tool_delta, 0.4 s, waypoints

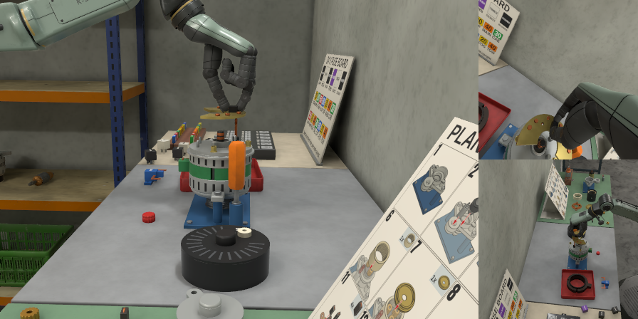R -10 107 855, 6 100 0, 100 -6 -5, 2, tips 19 41 148, 21 71 150, 8 54 76, -14 52 67. Base. Camera 323, 0 25 97, 100 -2 0

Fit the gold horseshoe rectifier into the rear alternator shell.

R497514502499500500498t503523492i504478491m500499501r500500500 B500500500
